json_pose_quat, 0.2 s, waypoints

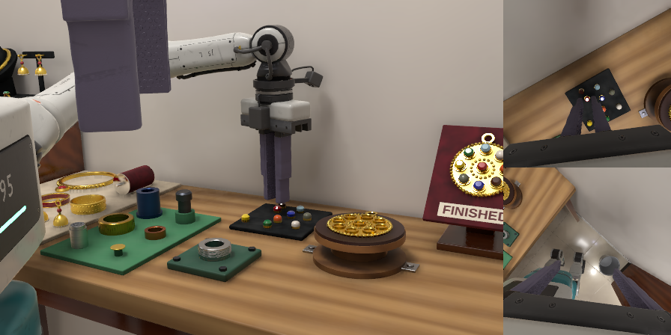R 309 -208 303, 0 0 -100, 0 -100 0, 128. L 441 440 43, 0 0 -100, 60 -80 0, 20. Base. Camera 357 -511 331, 4 97 -24, 100 -5 -3
{"right": {"position": [0.309, -0.208, 0.303], "rotation": [0.001, -1.000, 0.000, 0.000], "gripper": 0.128}, "left": {"position": [0.441, 0.440, 0.043], "rotation": [0.001, -0.948, -0.319, -0.002], "gripper": 0.020}, "base": [0.000, 0.000, 0.000]}

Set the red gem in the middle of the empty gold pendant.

{"left": {"position": [0.441, 0.440, 0.027], "rotation": [-0.002, -0.950, -0.312, 0.000]}}
